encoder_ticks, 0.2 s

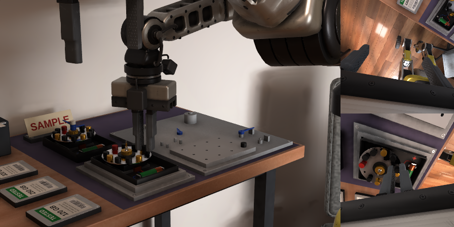R joints 88 7 -99 87 -91 80 154, 419 36 913, 0 0 -100, -96 -26 0, 11. L joints -8 122 33 125 -51 89 -134, 298 271 1142, 0 0 -100, 0 -100 0, 110. Torso joints 429. Base. Camera -190 824 1266, 55 -79 -28, -82 -57 -1
3050,2130,919,3032,1009,2963,3802,11,1961,3433,2419,3476,1464,3056,528,110,429,0,0,2048

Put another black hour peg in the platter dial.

3047,2132,917,3034,1005,2959,3802,8,1961,3433,2419,3476,1464,3057,528,110,429,0,0,2048
